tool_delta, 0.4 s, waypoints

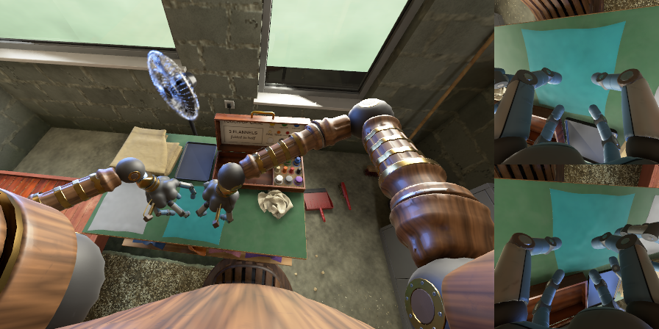R -131 764 280, -30 95 3, -58 -21 79, 84, tips 0 -52 179, 52 0 179, 0 52 179, -51 0 178. L -281 792 296, 31 95 -5, -76 22 -61, 84, tips 0 52 179, 52 0 179, 0 -52 179, -52 0 179. Camera 1708, 0 85 53, 100 0 0

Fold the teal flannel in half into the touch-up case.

R504497546500500500501t500500500i500500500m500501500r499500500 L494509525500500500501t500499500i500500500m500500500r500500500
